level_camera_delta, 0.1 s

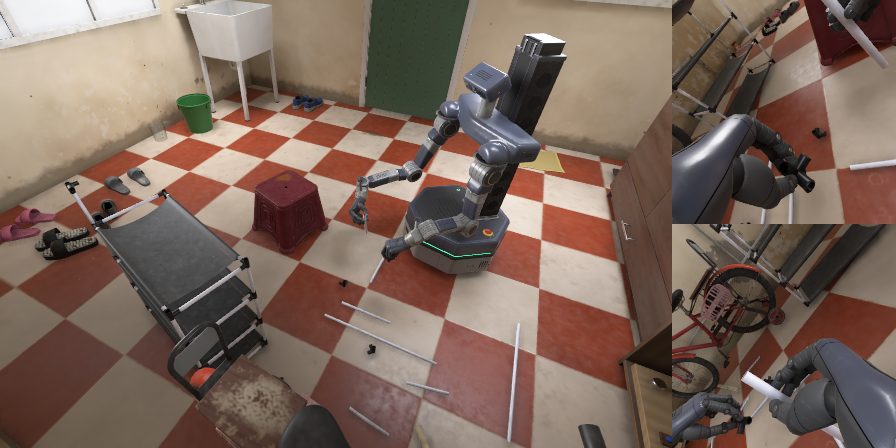R 150 1075 1223, 47 16 -87, -87 25 -43, 7, tips 16 34 124, 24 55 126, 6 56 125, -10 43 56, -22 42 51. L 260 1128 1033, -10 99 2, 99 10 -8, 7, tips 14 -35 124, 25 -56 126, 7 -58 126, -10 -43 56, -22 -41 51. Base. Camera 1392, 1 67 74, 100 -1 0

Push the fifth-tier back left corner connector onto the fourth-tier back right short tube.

R505505514499493504493t504519493i498489495m500494497r500500500l501499500 L490474544500518502493t502479492i496512495m498511494r500500500l500500500 B500500500
